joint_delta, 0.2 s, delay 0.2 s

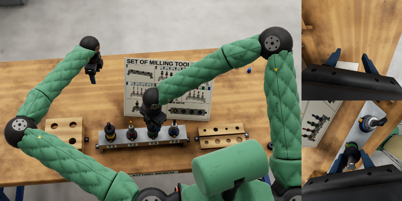R joints 129 -1 -117 115 -59 53 139, 505 217 952, 0 0 -100, -70 -72 0, 50. L joints 110 61 -111 95 -81 85 108, 802 478 952, 0 0 -100, 97 -23 0, 65. Torso joints 566. Base. Camera -387 272 2426, 57 -3 -82, -5 -100 0

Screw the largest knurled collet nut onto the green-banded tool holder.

R527486478500529474639515 L500499500500500500501500 B500500500
